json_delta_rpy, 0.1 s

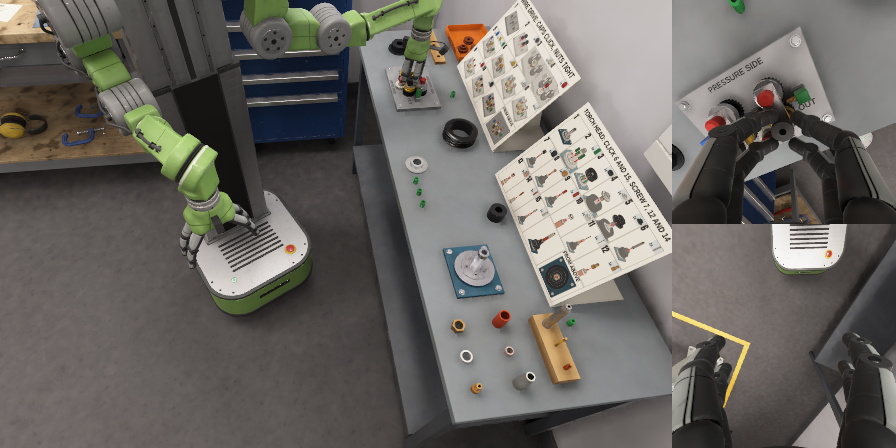R 430 -159 974, 0 0 -100, 0 100 0, 126, tips 18 -74 147, 18 74 147, -18 74 147, -18 -74 147. L 135 637 876, 0 0 -100, 57 -82 0, 12, tips 18 14 146, 18 -14 146, -18 -14 146, -18 14 147. Base. Camera 950 -231 1761, -45 32 -83, 56 83 2

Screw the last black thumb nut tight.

{"left": {"position": {"x": 0.0, "y": 0.7, "z": -1.3}, "rotation": {"roll": -0.1, "pitch": 0.0, "yaw": 12.8}}}
